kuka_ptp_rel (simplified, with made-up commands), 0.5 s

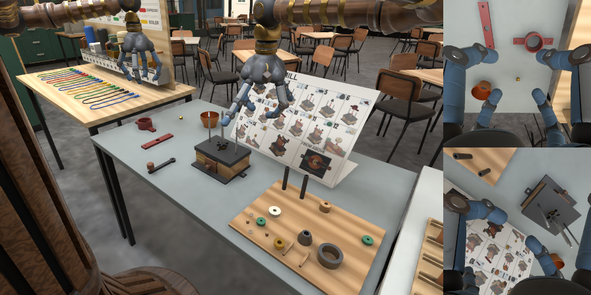R joints 47 80 -101 124 75 -87 -3, 535 -133 1034, 0 0 -100, 15 99 0, 48, tips 0 -34 163, 144 0 160, 0 34 163, -146 0 157. L joints 88 70 -92 124 71 -99 -11, 500 460 1049, 0 0 -100, -71 71 0, 88, tips 0 54 179, 54 0 179, 0 -54 179, -53 0 179. Torso joints 460. Base. Camera -72 -517 1343, 64 57 -52, 67 -74 0

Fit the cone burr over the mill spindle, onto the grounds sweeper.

R: PTP_REL {A1 14.48, A2 1.67, A3 -8.96, A4 6.66, A5 -5.04, A6 5.83, A7 -20.32}
R: GRIP(47.9)
L: PTP_REL {A1 -0.06, A2 0.04, A3 0.08, A4 -0.08, A5 0.09, A6 -0.03, A7 -0.03}
L: GRIP(88.1)
SET_torso({t1 -0.8})
